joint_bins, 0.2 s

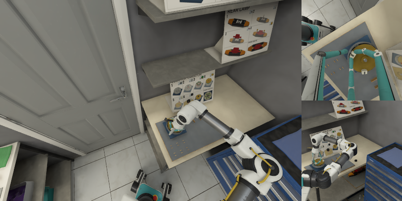R joints 112 31 -93 98 -79 84 -98, 536 2 97, 6 13 -99, 96 -27 2, 24, tips 0 -22 199, 15 6 198, -15 6 198. Torso joints 228. Base. Camera 185 22 919, 53 23 -82, 39 -92 0

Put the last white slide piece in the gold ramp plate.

128 127 128 127 128 128 129 13 128 128 128 128 128 128 128 128 128 128 128 128 128
